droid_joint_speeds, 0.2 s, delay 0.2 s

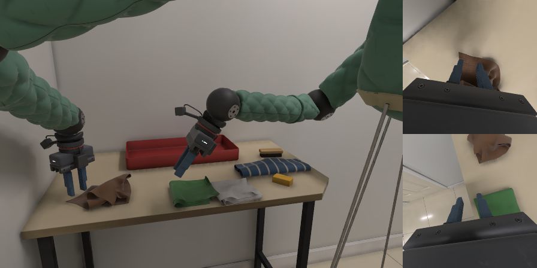R joints 44 12 -84 110 27 -70 37, 517 290 116, 27 51 -82, 85 -53 -5, 32. L joints 59 59 -87 87 74 -66 51, 752 491 34, 0 0 -100, 35 -94 0, 31. Torso joints 866. Base. Camera -55 697 417, 73 -62 -28, -65 -76 0

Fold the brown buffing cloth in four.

[0.00, 0.00, 0.00, 0.00, 0.00, 0.00, 0.00, 0.71, -0.05, -0.03, 0.00, -0.02, -0.03, 0.04, 0.02, 0.72, 0.000, 0.000, 0.000, 0.00]
